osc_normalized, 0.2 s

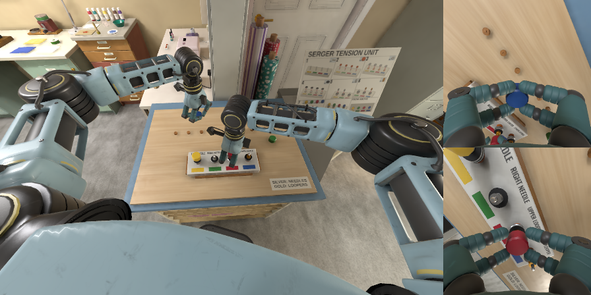R 402 56 75, 0 0 -100, 99 -11 0, 21, tips 19 -18 109, 19 19 109, -19 18 109, -19 -19 109. L 523 228 115, 0 0 -100, 95 -32 0, 3, tips 19 10 107, 19 -10 107, -19 -11 107, -19 10 107. Base. Head 15 57. Camera 122 20 561, 53 14 -84, 26 -96 0

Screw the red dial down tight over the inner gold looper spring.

[0.001, -0.002, 0.002, -0.001, 0.001, 0.663, 0.63, 0.000, 0.000, 0.000, 0.000, 0.000, 0.000, 0.000, 0.000, 0.000, 0.000, 0.000, 0.000, 0.000, 0.000, 0.000, 0.000, 0.000, 0.000, 1.00, 0.000, 0.000, 0.000, 0.000, 0.000, 0.000, 0.000, 0.000, 0.000, 0.000, 0.000, 0.000, 0.000, 0.000, 0.000, 0.000, 0.000]
